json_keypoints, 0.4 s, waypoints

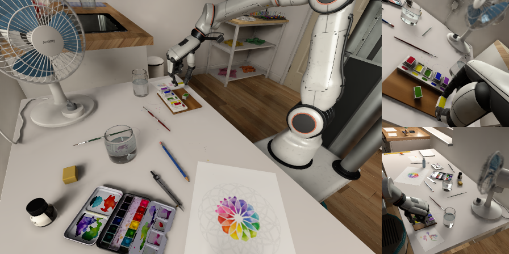R 323 -460 51, 0 0 -100, 100 -9 0, 12, tips 21 42 176, 22 89 178, 9 62 98, -14 57 87, -30 57 79. Base. Camera 686 247 436, -41 -66 -63, -87 48 7
{"arm": {"points": [323.3, -460.5, 171.3, 307.6, -459.0, 51.2, 339.3, -461.9, 51.3], "thumb": [21.3, 42.4, 176.2], "index": [21.7, 88.8, 178.0], "middle": [9.3, 62.1, 97.9], "ring": [-13.6, 56.8, 87.5], "little": [-29.6, 56.9, 78.7]}, "base": [0.0, 0.0, 0.000]}

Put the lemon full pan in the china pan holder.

{"arm": {"points": [362.8, -411.3, 181.9, 353.0, -410.3, 61.9, 373.0, -411.1, 61.9], "thumb": [22.0, 51.3, 173.8], "index": [23.0, 79.8, 175.9], "middle": [9.4, 62.1, 92.2], "ring": [-14.1, 58.2, 81.7], "little": [-29.8, 58.4, 74.3]}, "base": [0.0, 0.1, 0.000]}
